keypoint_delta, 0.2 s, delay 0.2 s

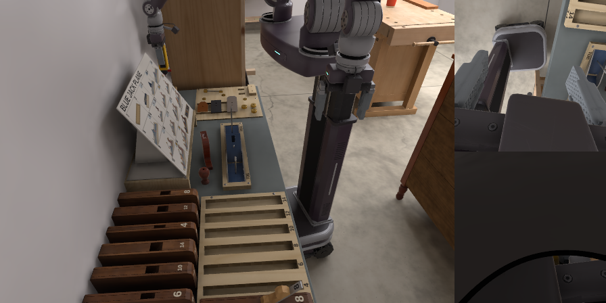R -323 489 1323, 1 100 0, -4 0 100, 46. L 265 393 638, 0 100 1, -100 0 4, 94. Base. Camera 716, -3 62 79, 100 5 0

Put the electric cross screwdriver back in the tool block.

R500508500500500511501500491 L500500500500500500500500500 B500500500
